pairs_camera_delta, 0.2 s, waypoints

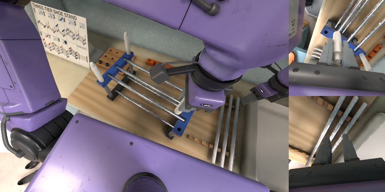R 461 17 503, 0 44 90, 96 -25 12, 27. L 109 19 305, -1 43 90, 16 -89 43, 21. Base. Head 20 64. Camera 634, 0 -44 -90

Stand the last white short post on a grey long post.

R: position x=+0 y=+0 z=+0 rotation rx=-0.1 ry=-0.1 rz=+0.1 | L: position x=+20 y=+64 z=+31 rotation rx=-0.2 ry=+1.0 rz=+0.4 grip=-21 | base forward=+0 left=+0 turn_left=+0.0
